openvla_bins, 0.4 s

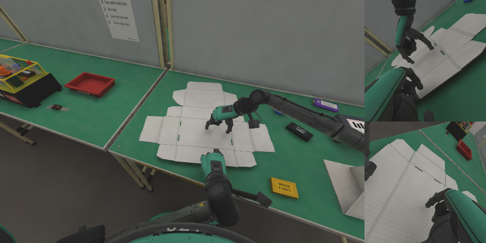R 157 35 616, 1 63 77, -97 -18 16, 52, tips 15 1 124, 15 93 125, 6 44 74, -10 40 66, -22 39 59. L 116 174 514, 1 46 89, -12 88 -45, 28, tips 16 -17 106, 16 -76 108, 6 -44 74, -10 -40 66, -22 -39 60. Base. Head 0 46. Camera 529, 0 -63 -77

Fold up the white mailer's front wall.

128 128 128 128 128 128 138 128 128 128 128 128 128 128 128 128 128 128 128 128 128 128 128 130 129 128 128 128 74 128 128 128 128 128 128 128 128 128 128 128 128 128 128 128 128 128 128 128 128
